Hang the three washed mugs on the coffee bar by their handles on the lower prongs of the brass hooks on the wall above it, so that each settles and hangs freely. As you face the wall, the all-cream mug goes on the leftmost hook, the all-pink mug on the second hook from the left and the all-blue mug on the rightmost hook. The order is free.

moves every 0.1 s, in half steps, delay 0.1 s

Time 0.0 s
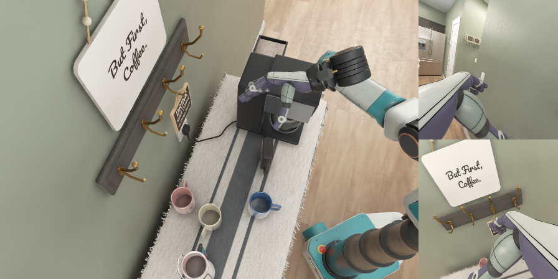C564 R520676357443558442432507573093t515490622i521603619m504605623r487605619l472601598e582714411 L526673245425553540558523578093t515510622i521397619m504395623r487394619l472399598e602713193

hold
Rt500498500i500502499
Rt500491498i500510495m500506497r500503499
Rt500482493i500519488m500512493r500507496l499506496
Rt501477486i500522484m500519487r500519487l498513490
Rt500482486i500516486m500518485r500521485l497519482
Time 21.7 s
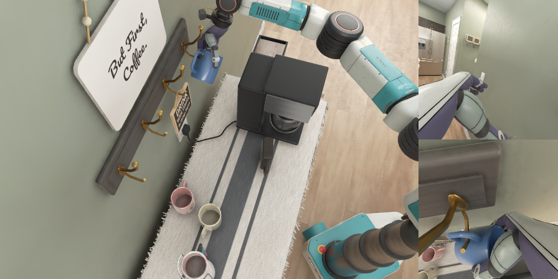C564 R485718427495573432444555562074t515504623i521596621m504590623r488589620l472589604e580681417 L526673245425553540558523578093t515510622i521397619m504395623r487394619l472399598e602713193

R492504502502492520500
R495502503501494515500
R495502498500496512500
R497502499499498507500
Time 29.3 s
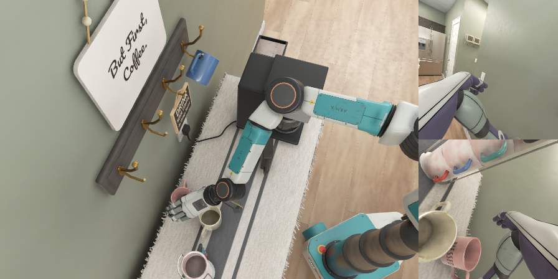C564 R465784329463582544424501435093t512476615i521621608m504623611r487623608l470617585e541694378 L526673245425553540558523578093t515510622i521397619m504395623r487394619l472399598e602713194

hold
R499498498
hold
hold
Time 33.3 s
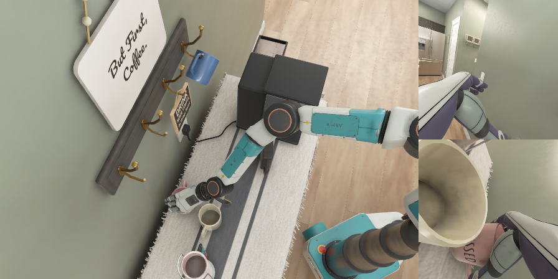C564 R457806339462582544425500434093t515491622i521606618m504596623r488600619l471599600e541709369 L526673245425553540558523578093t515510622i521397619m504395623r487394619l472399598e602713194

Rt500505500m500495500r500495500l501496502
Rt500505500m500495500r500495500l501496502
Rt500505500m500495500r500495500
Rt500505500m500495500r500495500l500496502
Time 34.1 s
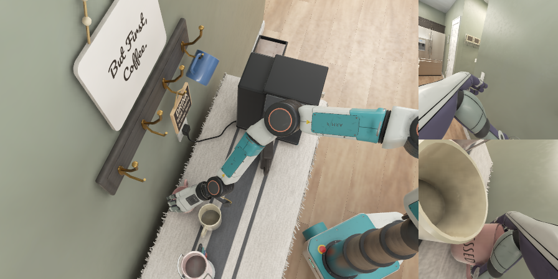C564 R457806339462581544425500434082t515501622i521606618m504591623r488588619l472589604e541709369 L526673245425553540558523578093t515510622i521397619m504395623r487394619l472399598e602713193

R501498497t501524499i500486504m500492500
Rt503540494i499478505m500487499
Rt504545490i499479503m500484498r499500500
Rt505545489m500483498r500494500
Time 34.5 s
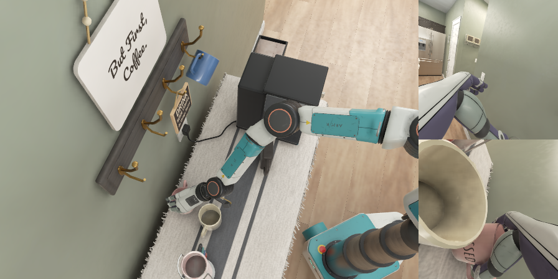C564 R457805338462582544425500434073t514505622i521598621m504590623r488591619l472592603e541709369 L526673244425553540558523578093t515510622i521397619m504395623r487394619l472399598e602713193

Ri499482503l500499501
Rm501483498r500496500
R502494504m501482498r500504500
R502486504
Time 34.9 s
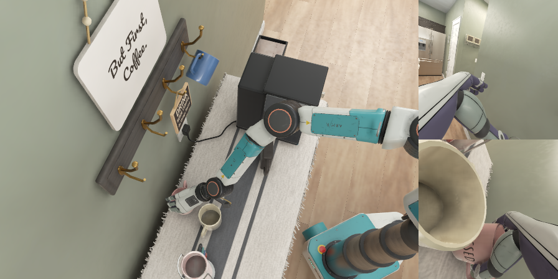C564 R457805338462582544425500434073t515505623i521598621m504589623r487588620l472591603e541708369 L526673244425553540558523578093t515510622i521397619m504395623r487394619l472399598e602713193

R501474502t503546488i499483503m501485498r500503500
R500460500r500495500
R500446500
R500440500
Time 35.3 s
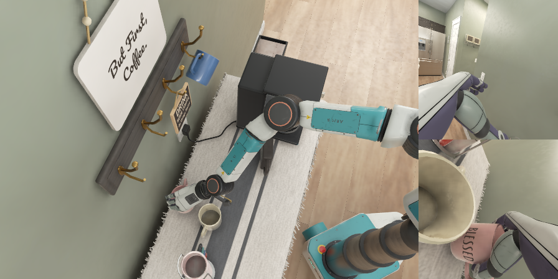C564 R457797339462581544425500434073t516505623i521598621m504588623r488587620l472591604e541703373 L526673245425553540558523578093t515510622i521397619m504395623r487394619l472399598e602713194

R500440500t501546488r500504500
R502442499e498458517
R503450501
R503460501r500498500
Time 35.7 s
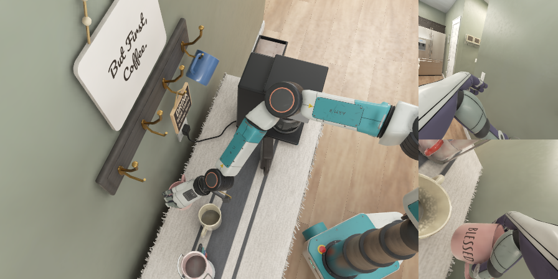C564 R457785338462581543425500434073t516505623i521598621m504588623r487591620l472591604e541695378 L527673244425553540558523578093t515510622i521397619m504395623r487394619l472399598e602713193

R500478500t501546488r500494500
R498492501
R501498502r500503500
hold
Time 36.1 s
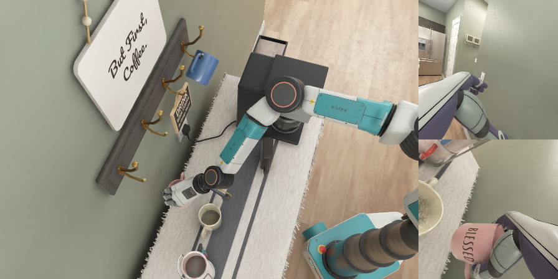C564 R457783339462582544425500434073t515505623i521598621m504589623r487587620l472591604e541693379 L526673245425553540558523578093t515510622i521397619m504395623r487394619l472399598e602713194

hold
Ri499484502r500497500
R502498495r500494500
hold
Rr500503500
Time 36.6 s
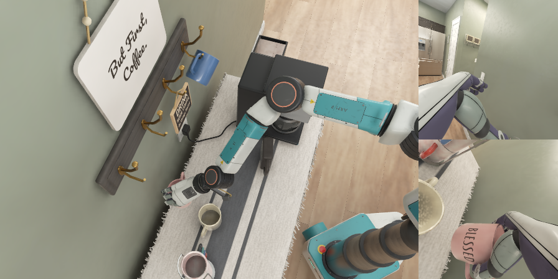C564 R457783338462582544425500434073t515505623i521598621m504589623r487587620l472591604e541694379 L526673245425553540558523578093t515510622i521397619m504395623r487394619l472399598e602713194

hold
hold
R504476500504498498500i499485502r500498500
R507452501509496495500r500495500
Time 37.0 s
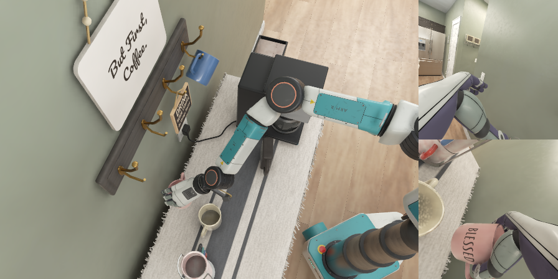C564 R457783338462581544425501434073t515505623i521598621m504589623r487590620l472591604e541692379 L526673245425553540558523578093t515510622i521397619m504395623r487394619l472399598e602713194

R513432500515494494500e505464518
R519420501519494494500r500503500
R527408504523492492500
R535400506526492488500
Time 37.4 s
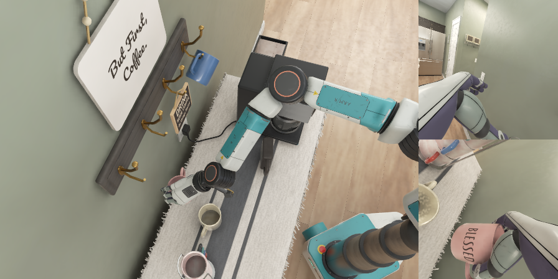C564 R460767339463577552428512431073t515505623i521598621m504589623r487588620l472591604e544683384 L526673245425553540558523578093t515510622i521397619m504395623r487394619l472399598e602713194

R536398503527492487500r500496500e514462522
R534400500527490487500e514464517
R536400499529490486500 Le503496496
R537396500528490485500i499486502r500504500
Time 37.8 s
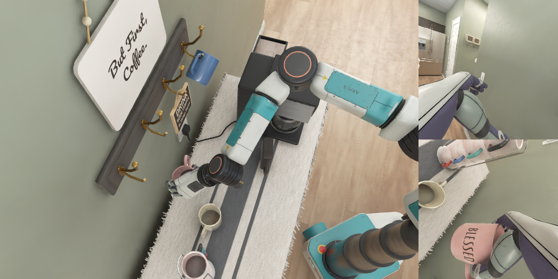C564 R468745340465568564436532431073t515505623i521598621m504589623r487587620l472591604e546673388 L526673245425553540558523578093t515510622i521397619m504395623r487394619l472399598e602713193

R535394501527488483500
R533398502529488482500
R531398503531488481500t501543489i499484503m501482499r500495500
R527398503530486479500
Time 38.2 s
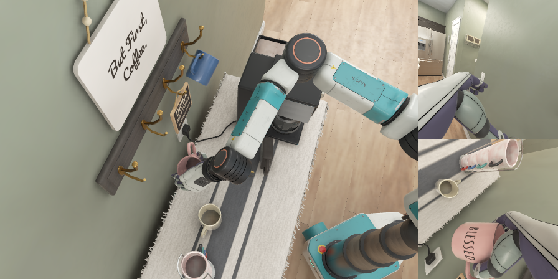C564 R476722341467558575448555434072t515507623i521599620m504591623r487591620l472591604e548665387 L526673245425553540558523578093t515510622i521397619m504395623r487394619l472399598e602713193

R513406502527484478500
R497422504523486480500m500482498r500503500
R478454505519490485500r500506499
R467482507515492490500
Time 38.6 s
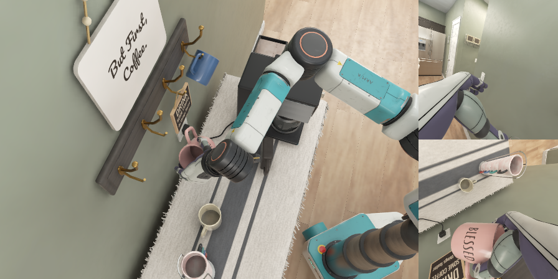C564 R477704342466548581465573441073t515506623i521599620m504590623r487589620l472591604e546658382 L526673245425553540558523578093t515510622i521397619m504395623r487394619l472399598e602713193

R477494504i499484503m501483498r500494500
hold
Rr500495501
Rr500504500
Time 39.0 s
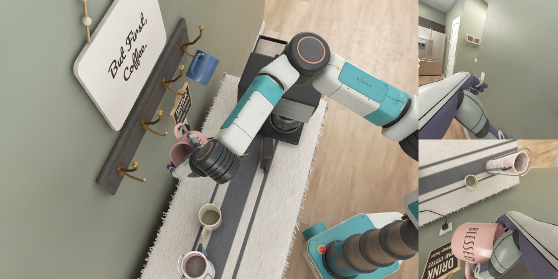C564 R473703343465545582469577444073t515506623i521599621m504590623r487587620l472591604e545658380 L526673245425553540558523578093t515510622i521397619m504395623r487394619l472399598e602713193

hold
Ri499485503r500501500
R504496503r501494500
R504498503502500499500e501494497
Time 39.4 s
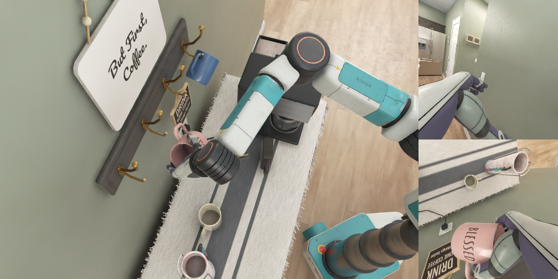C564 R473703343465545582469577444073t515506623i521600620m504590623r487590620l472591604e545658380 L527673245425553540558523578093t515510622i521397619m504395623r487394619l472399598e602713193

R501498502r500498500e501494497
Rr500505500e502496499
hold
Rr500502500
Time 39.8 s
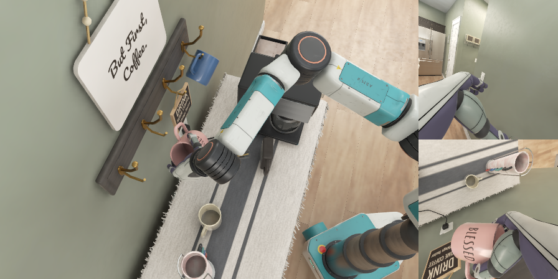C564 R473703343465545582469577445073t515506623i521599620m504590623r488590620l472591604e545657379 L526673245425553540558523578093t515510622i521397619m504395623r487394619l472399598e602713193

R493502499501500502500i499485503r500494500
R478508501504500503500
R469510501505500502500
R467510502r500504500
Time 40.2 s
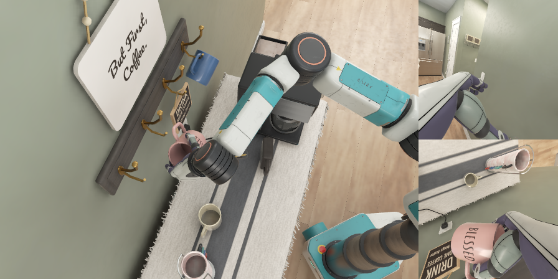C564 R470704344465543583468578446073t515506623i521599620m504590623r488587620l472591604e543657377 L526673245425553540558523578093t515510622i521397619m504395623r487394619l472399598e602713193

R471512505
R475512504
R480514504501500502500r500494500
R485516506r500494500
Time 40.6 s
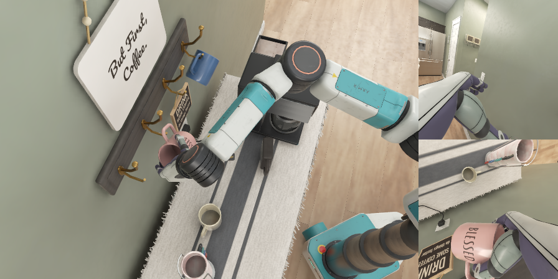C564 R463707345465543583468578447073t515506623i522599620m504590623r488591620l472591604e541659374 L526673245425553540558523578093t515510622i521397619m504395623r487394619l472399598e602713193

R490518508
R493516508r500504500
R493516508501500502500
R494512506505502504500
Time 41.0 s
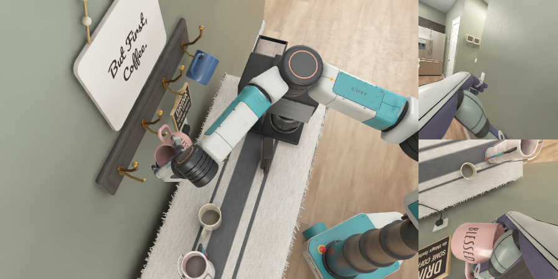C564 R460711346465542584467578447073t515506623i522599620m504590623r487589620l472591604e541662373 L526673245425553540558523578093t515510622i521397619m504395623r487394619l472399598e602713193

R494510506508504510500i499486503r500495500
R493510504509506513500
R495510503512508514500
R494510506513508516500r500504500e493498483
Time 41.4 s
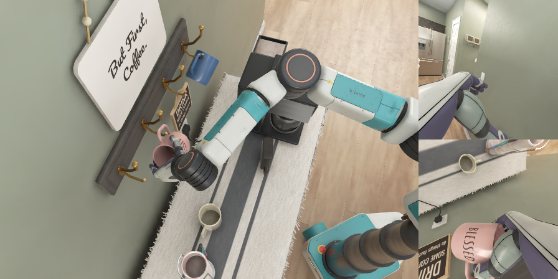C564 R458714348465534587459578453073t515506623i522599620m504590623r487588620l472591604e539663371 L526673245425553540558523578093t515510622i521397619m504395623r487394619l472399598e602713193

R492508507511508517500e493506488
R492508507511508517500e492516489
R494510506512508514500r500495500e492522489
R491508505512506514500
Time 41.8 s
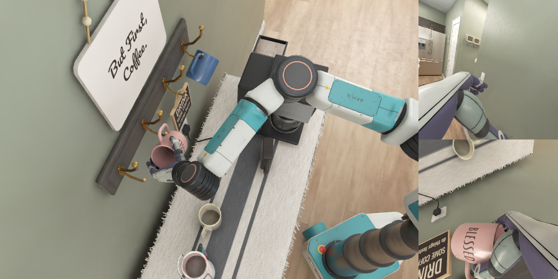C564 R457717349468522592447576463073t515506623i522600620m504590623r487591620l472591604e538666369 L526673245425553540558523578093t515510622i521397619m504395623r487394619l472399598e602713193

R492508507513508516500
R492508507513508516500i498486503r500504500
R494508506511506512500
R496504505508504510500
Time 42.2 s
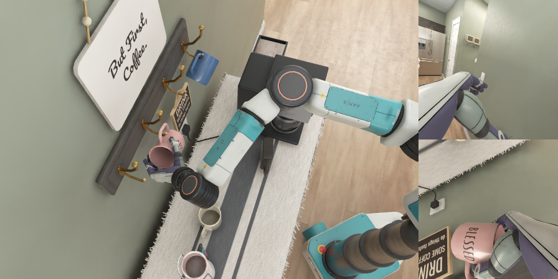C564 R454718351471509595437573474073t515506623i521600620m504590623r487589620l472591604e536668365 L526673245425553540558523578093t515510622i521397619m504395623r487394619l472399598e602713193

R498502505504504507500i499487503r500495500
R501498502502502504500
hold
Rr500503500
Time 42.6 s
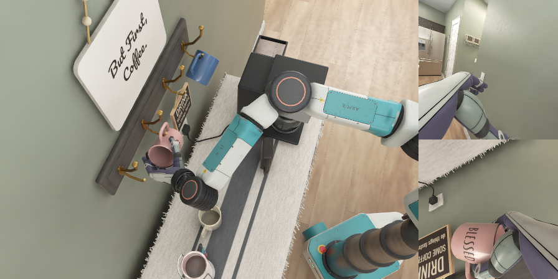C564 R454719352473506596433571477073t514506623i521600620m504590623r487588620l472591604e536669364 L526673245425553540558523578093t515510622i521397619m504395623r487394619l472399598e602713193

hold
R502498499t501523497i499493501m500491499r500502500
Rt501500500i499500500m500499500r500498500
Rt500499500i500501500m500501500r500498500l500501500
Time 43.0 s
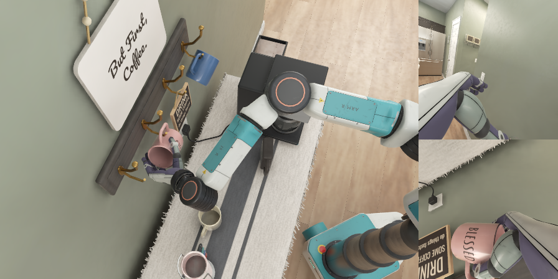C564 R454719351473506596433571477074t515506623i521600620m504590623r487590620l472591604e535669363 L526673245425553540558523578093t515510622i521397619m504395623r487394619l472399598e602713193

R502496504r500499500
Rt499501500i500501500m500502500r500501500l500502499
R502498504t499500500r500502500
Rt500496500i500504499m500505500r500505500l500504498
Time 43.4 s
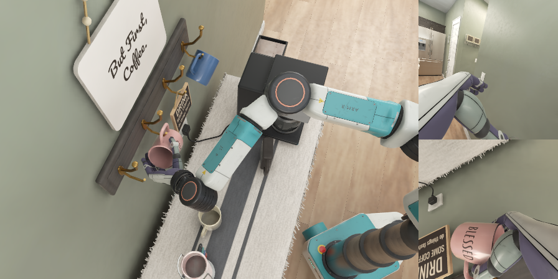C564 R454719351473506596433571477079t515503623i521602620m504592623r487589620l472592603e535669364 L526673245425553540558523578093t515510622i521397619m504395623r487394619l472399598e602713193

Rt500489499i500508496m500508500r500510500l500506497
Rt500487499i500514492m500511500r500510500l500507496
Rt500488498i500513490m500511498r500511499
Ri500510492l500505497
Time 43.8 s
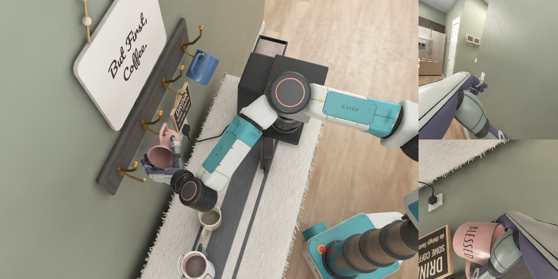C564 R454719352473506596433571477093t514493622i521613615m504601624r487599620l472599600e536669364 L526673245425553540558523578093t515510622i521397619m504395623r487394619l472399598e602713193

R502500499i500500498r500506499l500504498
Ri500496503m500502500r500504499
Rt501500500i500494504
Ri500495503
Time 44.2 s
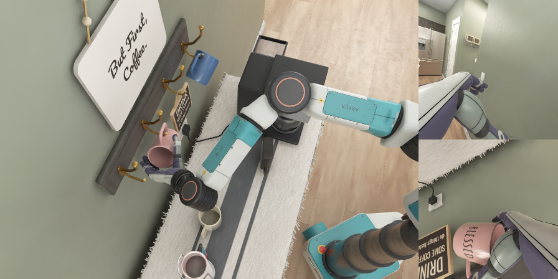C564 R454719352473506596433571477093t515488621i521616612m504607622r487607619l472603597e535669364 L526673245425553540558523578093t515510622i521397619m504395623r487394619l472399598e602713193

Ri500496502
Ri500497502 L503498501
R500498500i500497502
R498500501i500497502 L498500501
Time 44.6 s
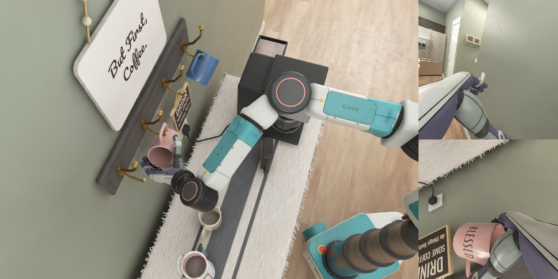C564 R454719351473506596433571477093t515488621i521611615m504607622r487607618l472603597e536669363 L527673245425553540558523578093t515510622i521397619m504395623r487394619l472399598e602713193

Ri500497502
R504498495i500497502
R507498487i500497502
R509498475
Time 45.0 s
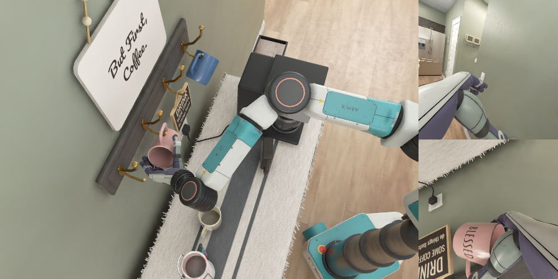C564 R454719351473506596433571477093t515488621i521607617m504607622r487607618l472603597e535669363 L526673245425553540558523578093t515510622i521397619m504395623r487394619l472399598e602713193

R509496463
R513496452
R516496446
R517496443
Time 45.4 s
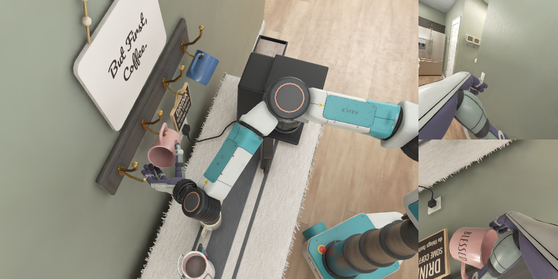C564 R456718342473506596433571477093t515488621i521606618m504607622r487607618l472603597e534669357 L526673245425553540558523578093t515510622i521397619m504395623r487394619l472399598e602713193

R517496443
R515496448
R514496458
R509498475
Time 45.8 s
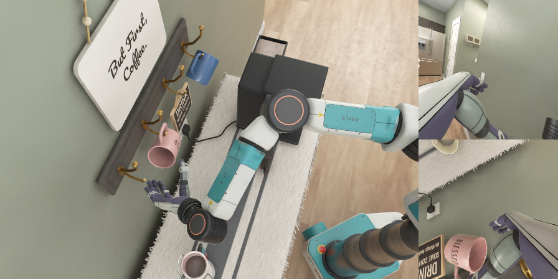C564 R460718330473506596433571477093t515488621i521606618m504607622r487607618l472603597e533670350 L526673245425553540558523578093t515510622i521397619m504395623r487394619l472399598e602713193

R503498489
hold
hold
hold
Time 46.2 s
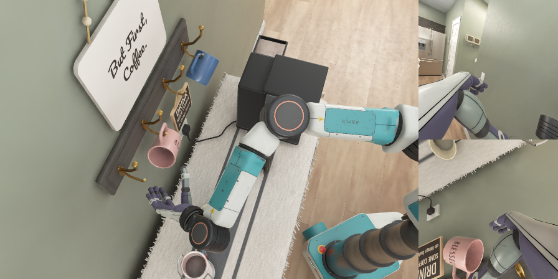C564 R460718327473506596433571477093t515488621i521606618m504607622r487607618l472603597e532670349 L526673245425553540558523578093t515510622i521397619m504395623r487394619l472399598e602713193

hold
hold
R502498504 L503498501
hold
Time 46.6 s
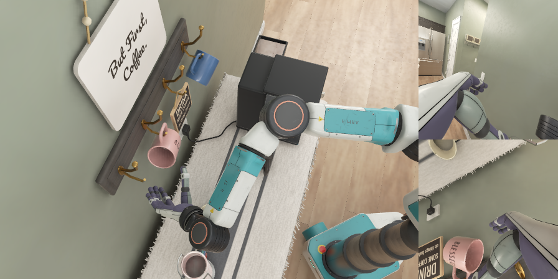C564 R461718328473506596433571477093t515488621i521606618m504607622r487607618l472603597e533670349 L527673245425553540558523578093t515510622i521397619m504395623r487394619l472399598e602713193

L499500498
hold
hold
R503506489496490500500t500496498i500503498m500503498r500503498l500503498
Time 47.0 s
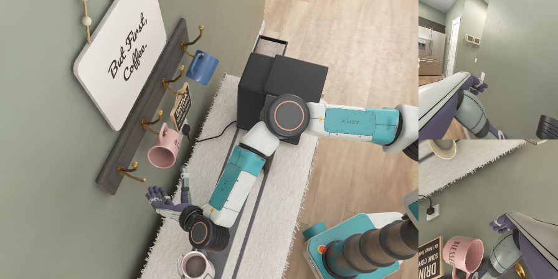C564 R460718328473506596433571477093t515488621i521606618m504607622r487607618l472603597e533670349 L526673245425553540558523578093t515510622i521397619m504395623r487394619l472399598e602713193

R504516482488482500500t499493497i500508496m500506496r500507496l500505497
R509530491483474498500t499490496i500511493m500510494r500509494l500509493
R513546502479468500500t500489495i500511492m500511492r501507495
R518558513475462500500t500490494i500509493m500510493r500509493l499509492e519514590
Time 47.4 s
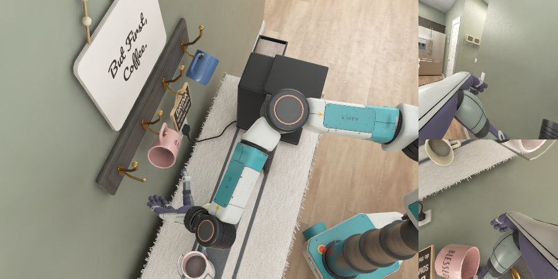C564 R461723325458515590439568460093t514480618i521614613m504615617r487615614l472610593e534671359 L526673244425553540558523578093t515510622i521397619m504395623r487394619l472399598e602713193

R525566516474456498500t499494496r500507495l499505495e528514597
R531570515474454498500t500498498l499504496e536522599
R537570514475454496500
R541566512475456496500t502498498
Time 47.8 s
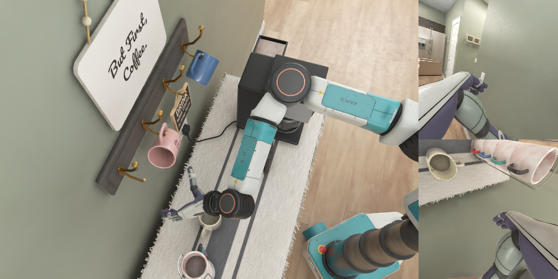C564 R466739326432531566458558430093t514476615i521621608m504623612r487622608l471616586e542676380 L526673245425553540558523578093t515510622i521397619m504395623r487394619l472399598e601714193

R546568509477454495500
R549568507477454492500
R549568507478454489500t500499498
R551568511478454489500
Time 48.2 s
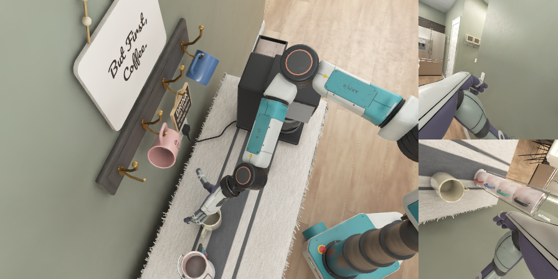C564 R476755327417545532489544411093t515473613i521621608m504623612r487622608l471617586e553683397 L526673245425553540558523578093t515510622i521397619m504395623r487394619l472399598e601713193

R552568512477454487500
R551570518478454485500
R546570522478454485500
R544568526478456485500 L502498499
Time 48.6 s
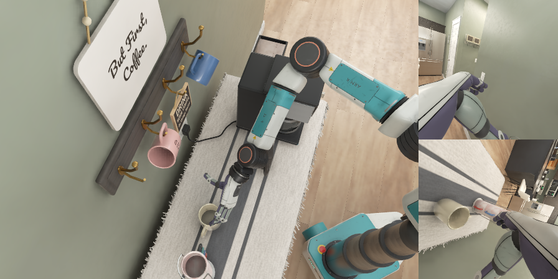C564 R487770328417556493526527407093t515472612i521621608m504623612r487622608l471617586e560687404 L527673245425553540558523578093t515510622i521397619m504395623r487394619l472399598e602713193

R538568527480458484500e496522493 L497500499
R527558524481462485500e486532483
R518550520482468487500e478534473
R507536508485474490500e477534469
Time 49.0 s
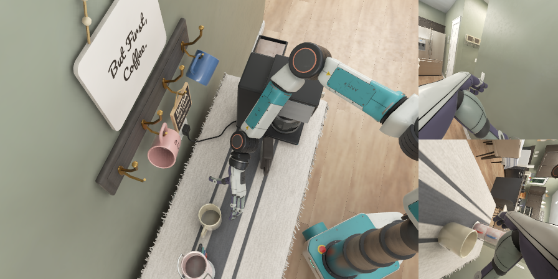C564 R495784333431561460555509417093t515472612i521621608m504623612r487622608l471617586e557693401 L526673245425553540558523578093t515510622i521397619m504395623r487394619l472399598e602713193

R500524500489480492500 L500500500
R499512498494490497500
hold
R502498499500500500500
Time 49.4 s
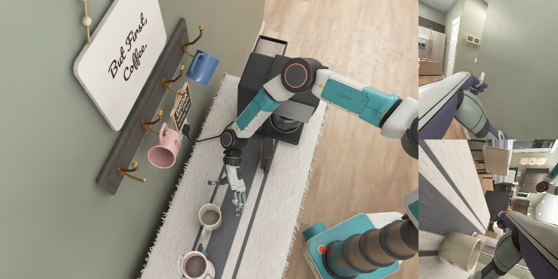C564 R495789333439560448565500424093t515472612i521621608m504623612r487622608l471617586e555697397 L526673245425553540558523578093t515510622i521397619m504395623r487394619l472399598e602713193

L504496500
R498500496t500501502i500496503m500497502r500499501l501498502 L502498499
R488514486t500505504i500495503m500495503r500496503l501497504
R480528477t500510506i500494503m500497501
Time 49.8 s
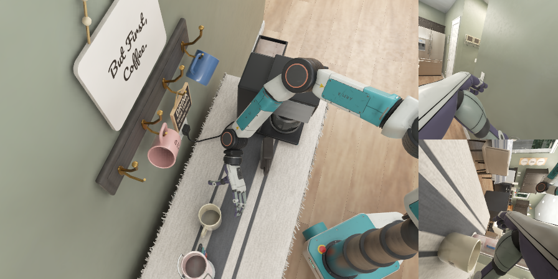C564 R495790333439560448565500424093t515472613i521620609m504622612r487622608l471616587e554699395 L526673245425553540558523578093t515510622i521397619m504395623r487394619l472399598e602713193

R473540471t500500501i500498501m500499501r500500501l500499501
R469544469t500501500m500499501r500499501l500499501
R471542468t501507503i500496502m500497501 L502500499
R474536473t500496498i500501500m500499501
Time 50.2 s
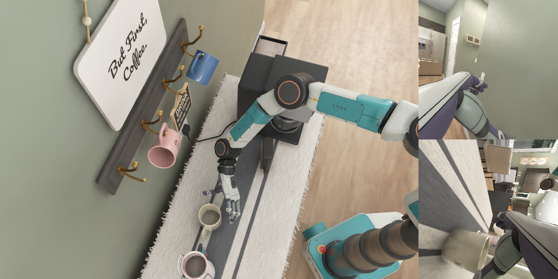C564 R489799326440560448565500424093t515477616i521616611m504619614r487620611l471614589e548708384 L526673245425553540558523578093t515510622i521397619m504395623r487394619l472399598e602713193

R477530478t500499499 L501498502
R478524480i500502499
R480520484
R484514488
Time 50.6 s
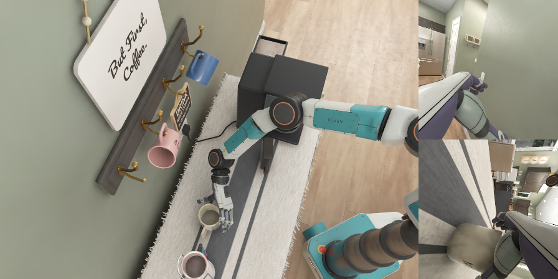C564 R483805321439560448565500424093t515477616i521617611m504618615r487619611l471613590e546715374 L526673245425553540558523578093t515510622i521397619m504395623r487394619l472399598e602713193

R492506493
hold
hold
R502500499 L502500499
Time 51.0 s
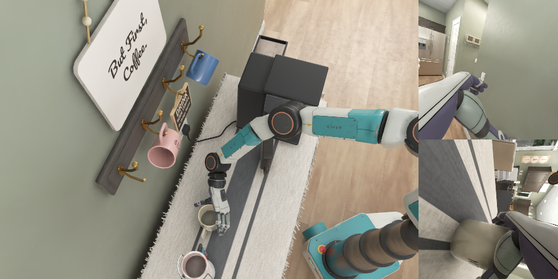C564 R482807319439560448565500424093t515477616i521616611m504618615r487619611l471613590e546717372 L527673245425553540558523578093t515510622i521397619m504395623r487394619l472399598e602713193

R500500500t499499500 L497500499
Rt499500500i500499501m500498502r500498501l500498502
Ri500496503m500495504r500495504l500495504
Rm500494504
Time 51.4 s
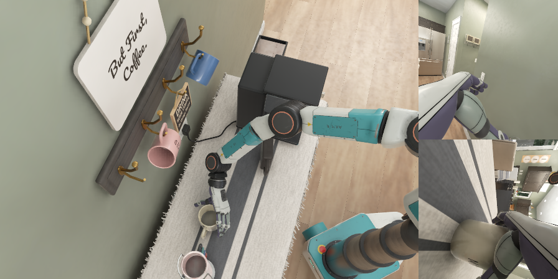C564 R482807319439560448565500424093t514477616i521616611m504617616r487618612l471612590e546716372 L526673245425553540558523578093t515510622i521397619m504395623r487394619l472399598e602713193

R500500500t501500500i500495504m500494504r500495503l500495504
Ri500495503m500493503r500494503l500495504
Ri500494503m500494503r500493504l500495504
Ri500493504m500494503r500495503l500495503
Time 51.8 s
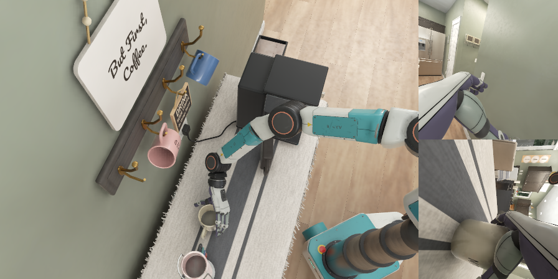C564 R482807319439560448565500424093t515477616i521610616m504609621r487611616l471606596e546717372 L526673245425553540558523578093t515510622i521397619m504395623r487394619l472399598e602713193

Rm500495502r500495502l500495503
Ri500496502m500495501r500494501l500496503
Ri500495502m500495500l500498501
Rm500495500r500496500
